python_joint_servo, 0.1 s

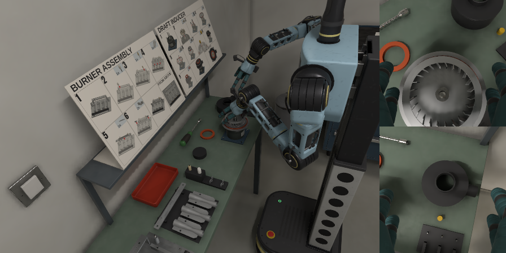R joints 40 77 -54 135 53 -66 136, 443 -241 186, 49 12 -87, 24 -97 0, 112, tips 18 -66 131, 19 65 131, -19 66 131, -19 -66 131. L joints -7 -5 -36 123 -4 -85 83, 396 -31 125, 44 -36 -82, -63 -78 0, 112, tips 19 66 131, 19 -66 131, -19 -65 132, -19 65 132. Torso joints 781. Base. Camera 44 921 876, 43 -66 -62, -88 -45 -13
right.servo_j([0.700, 1.341, -0.940, 2.353, 0.917, -1.154, 2.373])
right.gripper.move(0.112)
right.move_thumb(0.018, -0.066, 0.131)
right.move_index(0.019, 0.065, 0.131)
right.move_middle(-0.019, 0.066, 0.131)
right.move_ring(-0.019, -0.066, 0.131)
left.servo_j([-0.114, -0.079, -0.630, 2.151, -0.071, -1.490, 1.456])
left.gripper.move(0.112)
left.move_thumb(0.019, 0.066, 0.131)
left.move_index(0.019, -0.066, 0.131)
left.move_middle(-0.019, -0.065, 0.132)
left.move_ring(-0.019, 0.065, 0.132)
torso.move(0.781)
base.move(0.000, 0.000, 0.000)

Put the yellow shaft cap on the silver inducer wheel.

right.servo_j([0.687, 1.286, -0.966, 2.304, 0.905, -1.195, 2.371])
right.move_thumb(0.019, -0.066, 0.131)
right.move_index(0.019, 0.066, 0.131)
left.servo_j([-0.086, -0.103, -0.624, 2.191, -0.074, -1.571, 1.454])
left.move_middle(-0.019, -0.066, 0.131)
left.move_ring(-0.019, 0.066, 0.131)
